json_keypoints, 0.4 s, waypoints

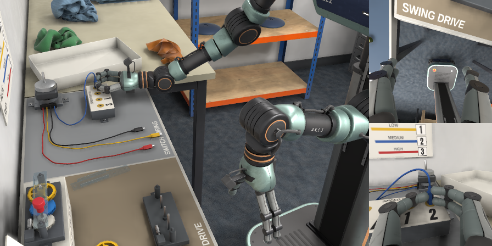R 629 -548 55, 95 -32 0, -32 -95 1, 4, tips 0 -11 130, 12 9 130, -12 10 131. L 505 188 68, 0 0 -100, 0 -100 0, 126, tips 0 75 145, 12 -74 147, -12 -74 147. Base. Camera 932 680 724, -39 -73 -56, -89 46 1
{"right": {"points": [515.1, -508.8, 54.8, 632.5, -536.5, 55.0, 624.8, -558.9, 55.3], "thumb": [0.0, -11.5, 129.9], "index": [11.5, 8.7, 130.5], "middle": [-11.5, 10.0, 131.0]}, "left": {"points": [505.8, 188.0, 187.8, 505.5, 115.1, 67.7, 505.5, 261.2, 67.9], "thumb": [0.0, 75.1, 145.4], "index": [11.5, -74.1, 146.5], "middle": [-11.5, -74.1, 146.5]}, "base": [0.0, 0.0, 0.000]}

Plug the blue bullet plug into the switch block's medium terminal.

{"right": {"points": [515.6, -508.6, 55.6, 634.3, -532.5, 55.9, 624.0, -562.5, 56.4], "thumb": [0.0, -16.0, 130.0], "index": [11.5, 13.1, 130.9], "middle": [-11.5, 14.6, 131.3]}, "left": {"points": [505.8, 188.2, 187.6, 505.5, 115.2, 67.6, 505.5, 261.3, 67.6]}, "base": [0.0, 0.1, 0.000]}
